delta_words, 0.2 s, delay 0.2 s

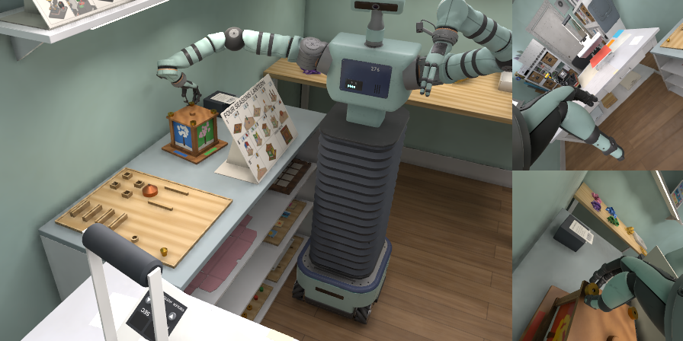R -272 863 1825, 1 100 0, 79 0 61, 20, tips 11 23 104, 21 55 105, 6 57 105. L 470 523 1216, 0 100 0, 45 0 90, 81, tips 13 10 103, 18 -89 104, 3 -90 105. Base. Camera 1036, 0 55 83, 100 0 0

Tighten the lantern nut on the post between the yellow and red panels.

R right 0 tipaway 0 open 14t501492500i500508500m500506500 L right 0 B500500500
